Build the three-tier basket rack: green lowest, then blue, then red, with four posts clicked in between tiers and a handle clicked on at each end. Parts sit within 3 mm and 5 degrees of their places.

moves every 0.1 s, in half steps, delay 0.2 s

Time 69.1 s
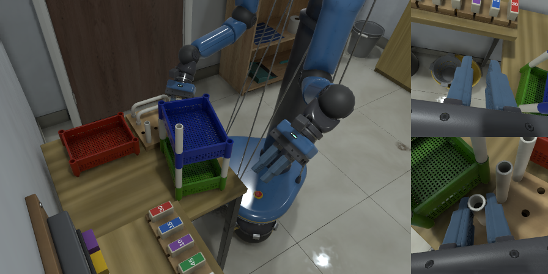C546 R482690451482564425403500523018e544642555 L537645361435564459447500585021e591642455

hold
R500476500
R500450500
R502428501500496500500
R504412499500490500500
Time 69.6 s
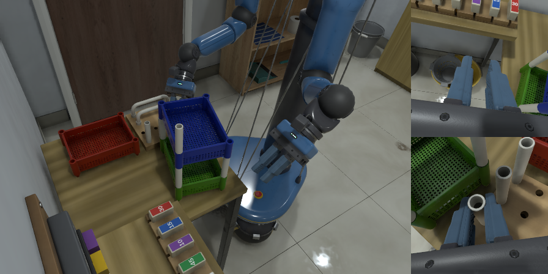C546 R482684451482564425403500523018e544642556 L537645361435564459447500585021e591642455

R507400498501488498500
R511398497501486498500
R516398494500484500500
R523400492500484500500
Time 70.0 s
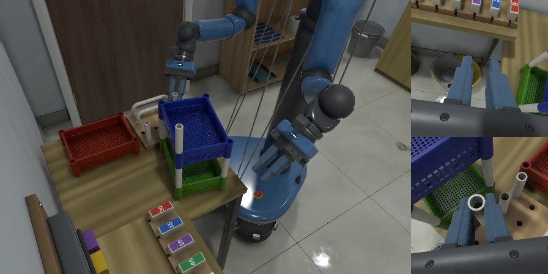C546 R483666451488565425401500516018e543642554 L537645361435564459447500585021e591642455

R533400487500484500500
R541404481500484500500
R544412469500484500500
R546418457500484500500
